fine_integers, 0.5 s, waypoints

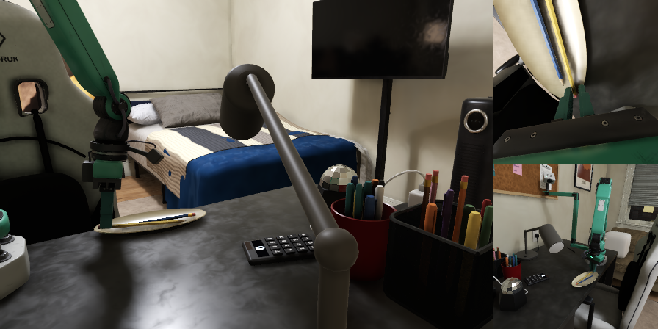R 214 59 34, -17 -5 -98, -21 -97 8, 13. Camera 133 -602 300, 50 83 -25, 85 -52 -2
21372,5893,3354,30494,-3314,-2492,1254

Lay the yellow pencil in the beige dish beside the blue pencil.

21385,5896,7903,30499,-3315,-2477,5611
